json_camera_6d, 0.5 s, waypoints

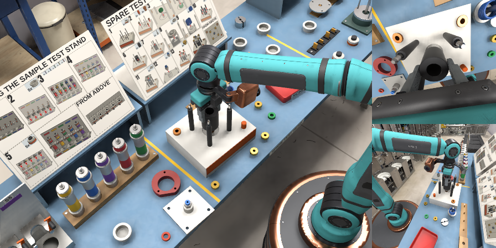R 77 -37 1340, 8 60 80, 75 -56 34, 58. Camera 1216, -7 -59 -80
{"arm": {"position": [0.077, -0.037, 1.340], "rotation": [-0.652, -0.576, 0.493, 0.754, -0.560, 0.343], "gripper": 0.058}}

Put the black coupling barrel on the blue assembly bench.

{"arm": {"position": [0.092, -0.121, 1.260], "rotation": [-0.543, -0.647, 0.535, 0.836, -0.476, 0.273], "gripper": 0.048}}
